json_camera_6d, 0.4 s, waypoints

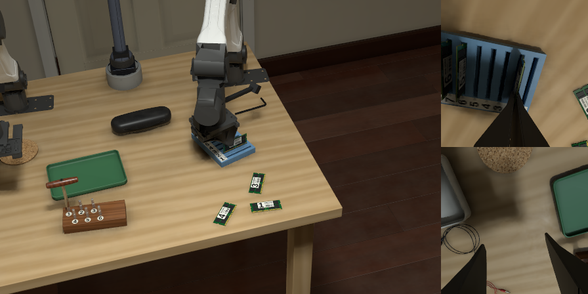R -502 9 1679, 3 72 70, 98 -15 10, 75. L 25 -14 1794, 4 76 64, 55 52 -65, 3. Camera 1183, -4 -77 -64
{"right": {"position": [-0.502, 0.009, 1.679], "rotation": [-0.176, -0.680, 0.711, 0.984, -0.146, 0.104], "gripper": 0.075}, "left": {"position": [0.025, -0.014, 1.794], "rotation": [0.837, -0.377, 0.397, 0.546, 0.523, -0.654], "gripper": 0.003}}

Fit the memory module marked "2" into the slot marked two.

{"right": {"position": [-0.502, 0.009, 1.679], "rotation": [-0.177, -0.680, 0.711, 0.984, -0.146, 0.104], "gripper": 0.075}, "left": {"position": [0.025, -0.008, 1.801], "rotation": [0.837, -0.376, 0.397, 0.546, 0.523, -0.655], "gripper": 0.000}}
